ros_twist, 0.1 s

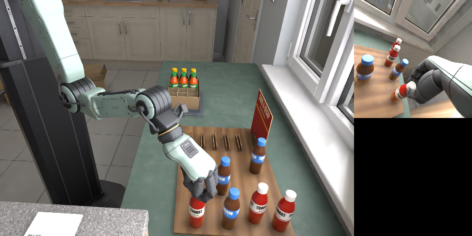R 658 96 935, 6 0 -100, 100 8 6, 16, tips 19 37 148, 31 73 150, 8 73 149, -13 48 74. Base. Camera 944 -266 1467, -59 58 -55, 70 72 1

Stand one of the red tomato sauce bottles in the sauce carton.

twist: {linear: {x: 0.000, y: 0.000, z: 0.000}, angular: {x: 0.00, y: 0.00, z: 0.00}}
gripper: {position: 0.002}
thumb: {thumb_x: 0.000, thumb_y: 0.000, thumb_z: 0.000}
index: {index_x: 0.000, index_y: 0.000, index_z: 0.000}
middle: {middle_x: -0.002, middle_y: 0.007, middle_z: 0.010}
ring: {ring_x: 0.000, ring_y: 0.005, ring_z: -0.010}
cmd_vel: {linear: {x: 0.000, y: 0.000}, angular: {z: 0.00}}
